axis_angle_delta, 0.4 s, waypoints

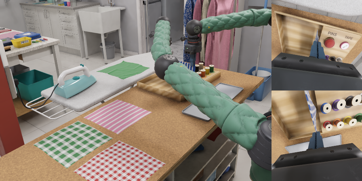R 651 -309 153, 0 0 -100, -9 -100 0, 2. L 862 -329 154, 0 0 -100, -9 -100 0, 2. Base. Camera -46 1071 706, 58 -70 -42, -79 -61 -5

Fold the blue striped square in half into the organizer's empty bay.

right position: -0.1 0.0 -0.3; rotation: 0.09 -0.98 0.20 0.1; gripper: 0.5
left position: 0.0 0.0 -0.4; rotation: -0.15 -0.94 0.31 0.2; gripper: 0.5
base: 0.0 0.0 0.0
